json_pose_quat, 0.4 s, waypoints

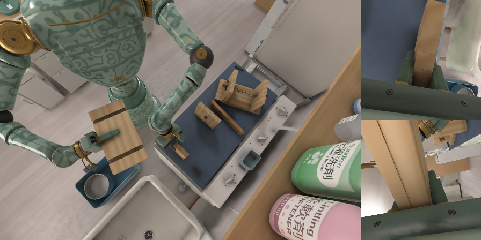R 448 -98 1087, 0 100 0, -2 0 -100, 26. L 583 104 944, 47 16 -87, 32 -95 0, 22. Base. Camera 672 12 1776, -23 20 -95, 45 89 7
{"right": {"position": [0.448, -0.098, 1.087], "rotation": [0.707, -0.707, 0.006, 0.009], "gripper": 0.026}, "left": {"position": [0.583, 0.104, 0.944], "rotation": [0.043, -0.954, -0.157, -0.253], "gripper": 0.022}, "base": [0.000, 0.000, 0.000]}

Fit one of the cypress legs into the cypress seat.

{"right": {"position": [0.447, -0.098, 1.088], "rotation": [0.708, -0.706, 0.007, 0.008], "gripper": 0.016}, "left": {"position": [0.581, 0.103, 0.983], "rotation": [0.044, -0.954, -0.157, -0.253], "gripper": 0.000}}
